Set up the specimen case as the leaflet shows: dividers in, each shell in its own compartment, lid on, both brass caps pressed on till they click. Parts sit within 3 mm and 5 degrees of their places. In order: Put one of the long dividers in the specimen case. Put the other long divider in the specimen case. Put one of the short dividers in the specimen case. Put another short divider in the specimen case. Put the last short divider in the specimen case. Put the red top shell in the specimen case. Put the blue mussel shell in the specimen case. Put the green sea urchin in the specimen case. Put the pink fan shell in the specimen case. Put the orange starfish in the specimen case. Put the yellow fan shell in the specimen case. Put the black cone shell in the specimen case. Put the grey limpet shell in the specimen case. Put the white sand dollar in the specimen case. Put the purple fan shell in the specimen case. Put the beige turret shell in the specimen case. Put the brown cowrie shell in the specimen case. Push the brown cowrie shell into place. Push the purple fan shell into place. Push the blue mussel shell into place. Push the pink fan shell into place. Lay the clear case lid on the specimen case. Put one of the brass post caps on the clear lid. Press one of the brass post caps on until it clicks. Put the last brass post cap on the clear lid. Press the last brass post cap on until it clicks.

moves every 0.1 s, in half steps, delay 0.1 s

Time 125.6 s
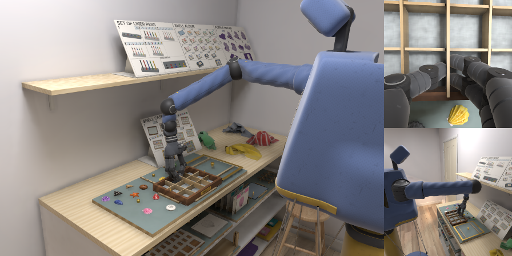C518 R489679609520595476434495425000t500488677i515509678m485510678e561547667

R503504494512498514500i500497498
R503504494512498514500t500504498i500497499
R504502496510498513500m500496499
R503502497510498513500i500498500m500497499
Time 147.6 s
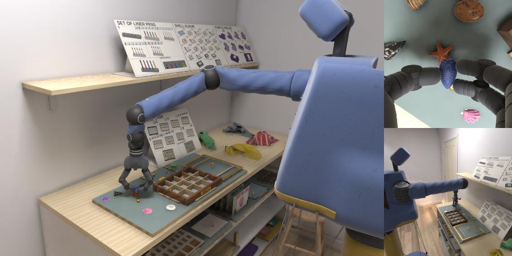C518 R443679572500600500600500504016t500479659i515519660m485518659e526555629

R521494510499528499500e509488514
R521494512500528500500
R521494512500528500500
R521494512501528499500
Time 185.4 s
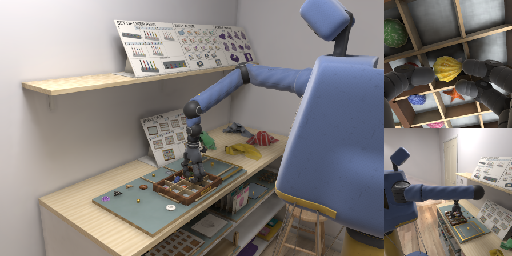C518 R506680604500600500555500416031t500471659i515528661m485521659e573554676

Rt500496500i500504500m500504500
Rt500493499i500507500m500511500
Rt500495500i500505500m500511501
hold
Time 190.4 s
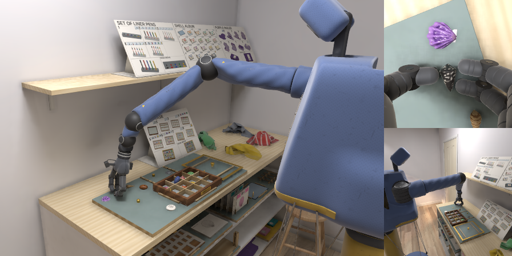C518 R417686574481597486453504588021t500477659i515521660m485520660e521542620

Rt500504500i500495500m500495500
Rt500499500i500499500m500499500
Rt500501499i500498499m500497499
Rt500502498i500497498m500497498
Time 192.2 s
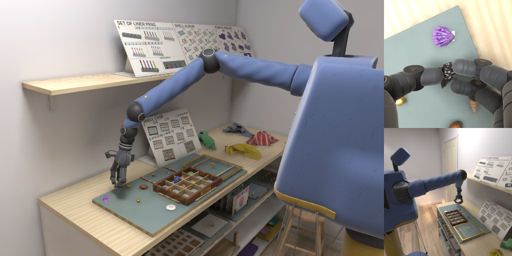C518 R420673574479597488461503592010t500482659i515515660m485514660e525532624

R584492503501582499500
R585500501503586497500
R582500501503584497500
R582500501503584497500
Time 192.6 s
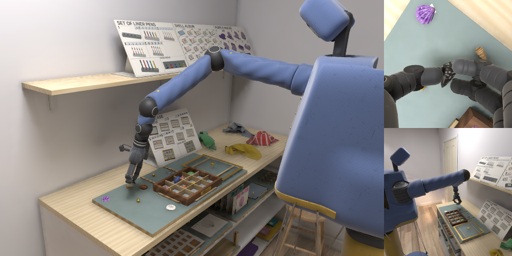C518 R437669576476597502517502599010t500482659i515515660m485514660e530532633

R584500503504584496500e493514493
R584502503504584496500e487516485
R584502503503586494500e490522490
R585502504501588493500e493528496
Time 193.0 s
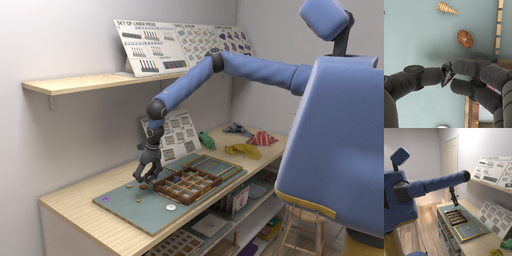C518 R454669577483597517571500570010t500482659i515514660m485514660e531535634

R586500505501590493500e496526499
R591502507501594493500e503528508
R591506507501594493500e504508507
R588514507500590492500e501468496
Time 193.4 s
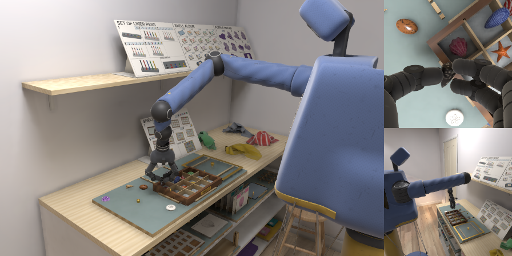C518 R473669579500597523599497511010t500482659i515514660m485514660e531539636

R568522504500570492500e497452486
R537530502500538494500e491466480
R513526498500514497500e490484482
Re493494487
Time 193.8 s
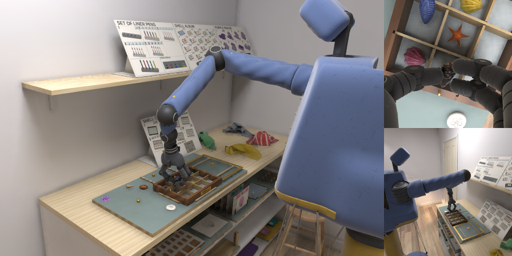C518 R488674581514597520593494462010t500482659i515514660m485514660e531532634

R501502499
hold
hold
hold
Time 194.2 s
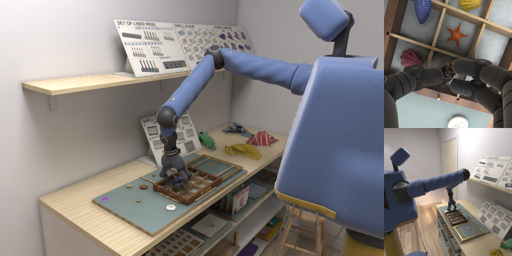C518 R488676581515597519592494461010t500482659i515514660m485514660e531531633

R501506501
R503514506500502500500
R504520504
R503518500
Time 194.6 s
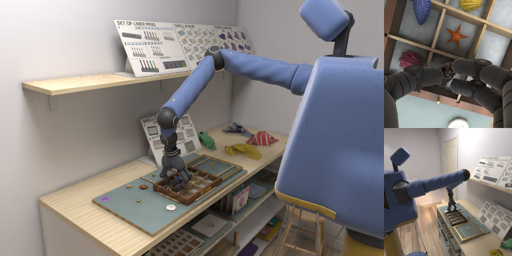C518 R488678582515597519592494460010t500482659i515514660m485514660e531532633

R501510499
hold
hold
Ri500499500
Rt500501500m500499500
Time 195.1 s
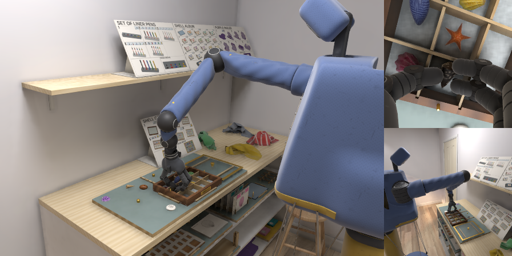C518 R488680582515597519591494460010t500482659i515514660m485514660e530534634

Rt500499500i500501500m500501500
Rt500497500i500502500m500502500
Rt500496500i500504500m500504500
Rt500497500i500504500m500505500
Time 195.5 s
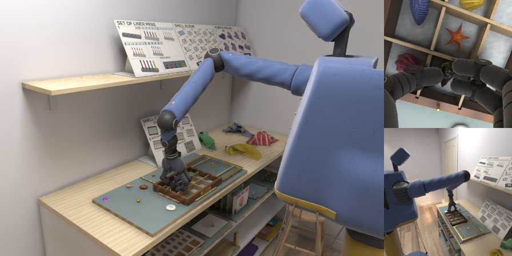C518 R488680582515597519591494460011t500481659i515515660m485515660e531534634

Rt500499500
Ri500502500
hold
hold
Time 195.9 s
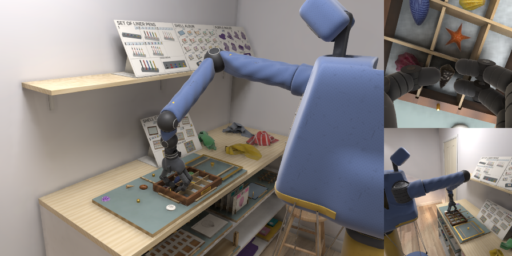C518 R488680582515597519591494460018t500479659i515519660m485519660e531534634

hold
R500486500t500493500i500508500m500507500
R497474506500502500500
R492470531497510503500
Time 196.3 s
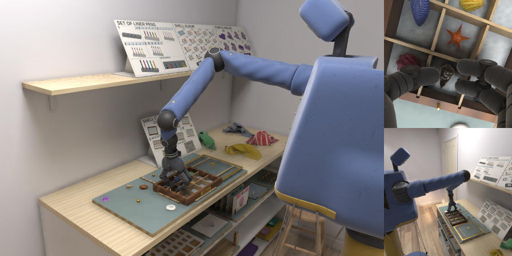C518 R488679583515597519591494460024t500476659i515523660m485522660e531533634

R484474563493516504500
R479484594490522507500
R475494609490526510500e568506579
R475498615490530513500e571510576
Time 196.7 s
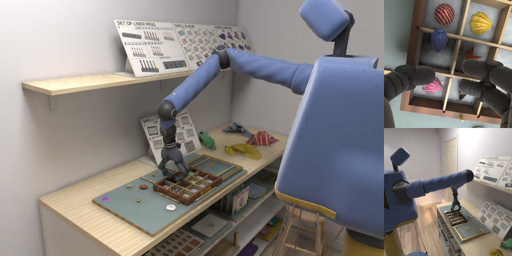C518 R484675598513598512586495448033t500472659i515527660m485526660e540531645

R474498614490530513500e571512571
R472498612492528514500
R474498611493528513500
R478508598495526511500
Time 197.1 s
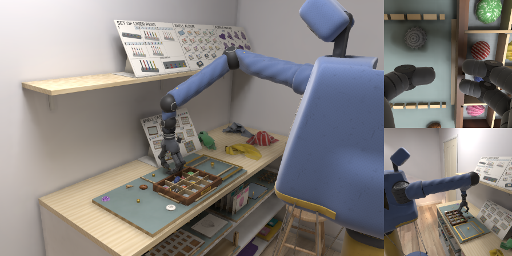C518 R478675623506600503573498431033t500472659i515527660m485526660e555533660

R482518574496520510500
R489524540499510507500
R496524513
R500516497
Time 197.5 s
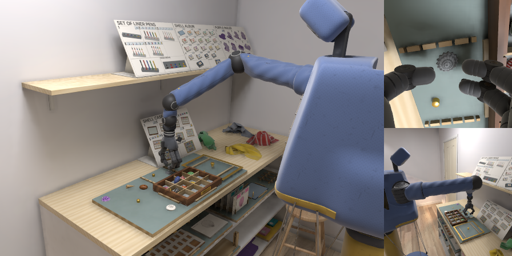C518 R475680637501600499564499423033t500472659i515527660m485526660e563538668

hold
hold
hold
R501498499500512500500
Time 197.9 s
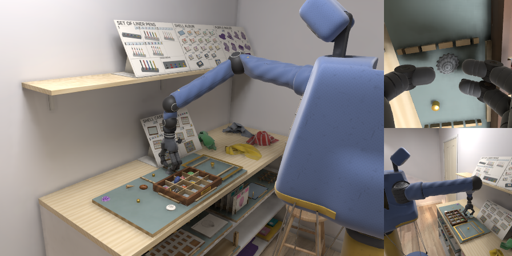C518 R475681637500600500564500423033t500472659i515527660m485526660e563540668

R500498497500522500500
R500498497500526500500e497512500
R500496497501524501500
R499496496501514501500
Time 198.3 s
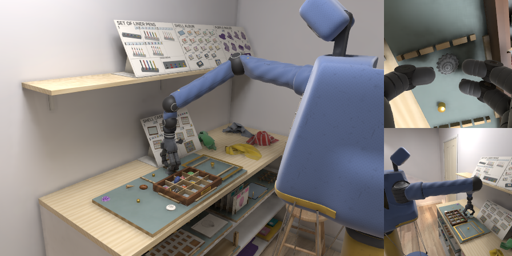C518 R475681637500600500551500414033t500472659i515527660m485526660e563541668

hold
hold
R501496499
hold
R501500499500488500500
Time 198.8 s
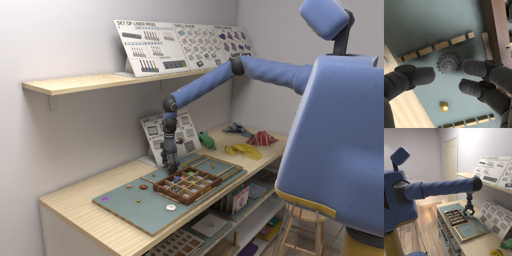C518 R475681636500600500548500412033t500472659i515527660m485526660e563541668

R503504500500476500500
R503516500500476500500
R503528500500480500500
R501528499500488500500
